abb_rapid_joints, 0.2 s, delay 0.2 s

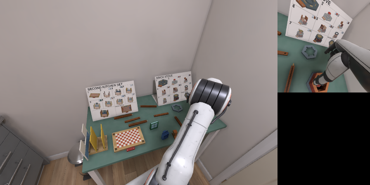R joints 65 35 88 26 34 -65, 434 -599 113, -2 2 -100, 81 -58 -3, 85, tips 21 -6 177, 21 139 178, 9 62 106, -14 57 94, -30 56 84. Torso joints 517. Base. Camera 18 114 797, 71 -36 -61, -45 -89 0
MoveAbsJ [64.6,35.4,88.0,26.5,34.3,-64.5], vmax, fine, tool0;
g_MoveTo 84.7;
Set_thumb [20.7,-5.5,177.0];
Set_index [20.9,139.1,178.4];
Set_middle [9.1,61.9,105.5];
Set_ring [-13.9,57.3,94.1];
Set_little [-30.1,55.5,84.4];
Set_torso [516.8];
Set_base [0.0,0.0,0.0];

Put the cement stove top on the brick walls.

MoveAbsJ [55.4,38.2,86.9,6.9,21.5,-22.9], vmax, fine, tool0;
g_MoveTo 85.7;
Set_thumb [21.7,-6.5,176.9];
Set_index [21.0,139.5,178.5];
Set_middle [9.1,61.8,105.6];
Set_ring [-14.0,57.5,94.1];
Set_little [-30.5,55.5,84.6];
